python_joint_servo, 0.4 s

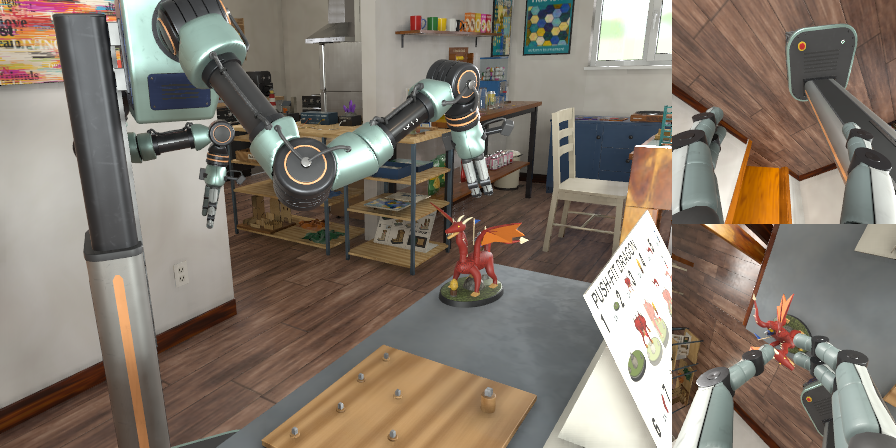R joints 20 35 101 46 -90 134, 583 -358 1077, 45 19 -87, -47 -78 -42, 21, tips 0 -19 145, 12 19 147, -12 18 147. L joints -44 9 141 9 -110 89, 135 249 917, -23 -1 -97, -15 -99 5, 126, tips 0 75 145, 12 -74 147, -12 -74 147. Torso joints 837. Base. Camera -85 -1225 1323, 36 89 -29, 92 -38 -3
right.servo_j([0.346, 0.611, 1.769, 0.797, -1.574, 2.339])
right.gripper.move(0.021)
right.move_thumb(0.000, -0.019, 0.145)
right.move_index(0.012, 0.019, 0.147)
right.move_middle(-0.012, 0.018, 0.147)
left.servo_j([-0.762, 0.153, 2.458, 0.154, -1.919, 1.548])
left.gripper.move(0.126)
left.move_thumb(0.000, 0.075, 0.145)
left.move_index(0.012, -0.074, 0.147)
left.move_middle(-0.012, -0.074, 0.147)
torso.move(0.837)
base.move(0.000, 0.000, 0.000)

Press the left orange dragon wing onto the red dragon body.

finish()
